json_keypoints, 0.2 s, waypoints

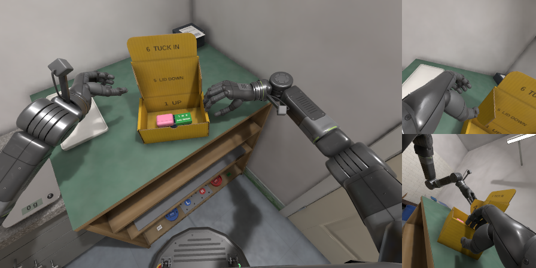R 498 -64 913, -12 72 -68, -2 68 73, 32, tips 15 23 124, 21 70 125, 4 70 125, -13 70 122, -27 72 109. L 519 216 1014, 63 -59 -50, -71 -70 -6, 49, tips 15 -14 125, 21 -79 125, 4 -79 125, -13 -79 122, -28 -80 109. Base. Head -2 52. Camera 87 -15 1364, 58 -1 -82, -4 -100 -1
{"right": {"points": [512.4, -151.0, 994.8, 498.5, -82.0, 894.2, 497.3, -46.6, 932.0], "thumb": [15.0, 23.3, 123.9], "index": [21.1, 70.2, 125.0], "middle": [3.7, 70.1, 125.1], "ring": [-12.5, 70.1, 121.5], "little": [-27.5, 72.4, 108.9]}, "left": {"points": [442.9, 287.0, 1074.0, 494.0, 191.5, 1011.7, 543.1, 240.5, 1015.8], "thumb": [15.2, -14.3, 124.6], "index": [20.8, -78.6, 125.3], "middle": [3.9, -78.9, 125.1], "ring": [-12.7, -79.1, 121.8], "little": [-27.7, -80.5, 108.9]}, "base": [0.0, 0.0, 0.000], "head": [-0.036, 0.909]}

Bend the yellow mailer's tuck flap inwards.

{"right": {"points": [512.2, -149.2, 985.0, 496.5, -78.3, 887.7, 496.1, -52.2, 913.7], "thumb": [15.1, 23.3, 123.9], "index": [21.1, 69.6, 125.6], "middle": [4.4, 50.6, 118.7], "ring": [-12.5, 70.1, 121.4], "little": [-27.5, 72.2, 108.9]}, "left": {"points": [457.2, 270.9, 1133.6, 497.8, 189.8, 1049.3, 547.0, 225.3, 1061.4], "thumb": [15.6, -23.6, 123.1], "index": [20.8, -74.6, 125.2], "middle": [3.9, -76.0, 124.6], "ring": [-12.7, -73.1, 121.8], "little": [-27.7, -75.4, 108.9]}}
